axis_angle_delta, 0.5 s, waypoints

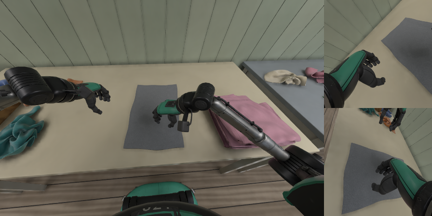R 392 -44 59, -1 1 -100, 53 85 0, 40, tips 15 22 124, 21 75 125, 4 79 125, -13 80 122, -27 81 109. L 459 205 123, 4 -5 -100, -97 23 -6, 50, tips 15 -14 125, 21 -79 125, 4 -80 125, -13 -80 121, -27 -82 109. Base. Head -5 42. Camera 149 -7 464, 63 -6 -78, -9 -100 1

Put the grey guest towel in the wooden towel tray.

right position: 2.4 -4.4 0.3; rotation: 0.03 0.04 -1.00 32.2; gripper: 4.9; thumb: 0.0 -0.7 0.0; index: 0.0 0.5 0.0; middle: 0.0 0.1 0.0; ring: 0.0 0.0 0.0; little: 0.0 0.0 0.0
left position: -0.3 -7.2 -3.5; rotation: -0.37 0.91 0.19 2.9; gripper: 4.9; thumb: 0.0 0.0 0.0; index: 0.0 0.1 0.0; middle: 0.0 0.0 0.0; ring: 0.0 0.0 0.0; little: 0.0 -0.1 0.0
head: 0.1 -0.2
